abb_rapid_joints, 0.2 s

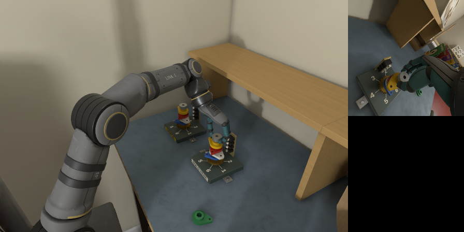R joints -27 29 1 71 -36 88 103, 520 121 123, 0 1 -100, 31 -95 -1, 23, tips 12 21 104, 20 56 105, 5 57 105. Torso joints 455. Base. Camera 166 -340 584, 35 76 -55, 89 -44 -4
MoveAbsJ [-27.0,28.8,0.5,70.6,-36.3,87.9,103.1], vmax, fine, tool0;
g_MoveTo 22.9;
Set_thumb [12.1,21.3,104.1];
Set_index [20.3,56.3,105.3];
Set_middle [5.3,57.3,105.3];
Set_torso [455.3];
Set_base [0.0,0.0,0.0];

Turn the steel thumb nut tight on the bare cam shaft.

MoveAbsJ [-27.7,41.2,-2.7,51.4,-30.9,105.8,116.8], vmax, fine, tool0;
g_MoveTo 8.4;
Set_thumb [14.1,33.9,100.7];
Set_index [19.2,50.5,103.8];
Set_middle [5.1,50.6,102.8];
Set_base [-0.2,0.0,0.0];
